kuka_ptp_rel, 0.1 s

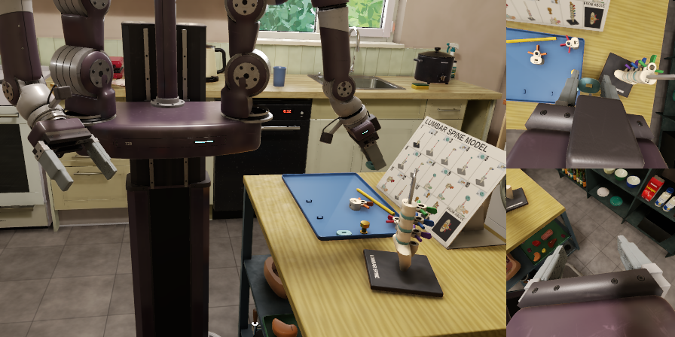R joints 41 -6 48 139 97 52 -11, 298 -164 303, 58 53 -62, 74 -65 13, 94. L joints 72 -4 53 120 17 -22 -6, 141 518 249, 6 54 -84, 99 -12 0, 43. Torso joints 836. Base. Camera 1101 -47 627, -90 23 -36, 22 97 4

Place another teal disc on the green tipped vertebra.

R: PTP_REL {A1 -0.03, A2 -1.82, A3 1.59, A4 -0.87, A5 -0.82, A6 -0.15, A7 1.37}
L: PTP_REL {A1 -0.54, A2 0.30, A3 -4.15, A4 0.44, A5 -3.01, A6 5.46, A7 0.53}
L: GRIP(33.0)
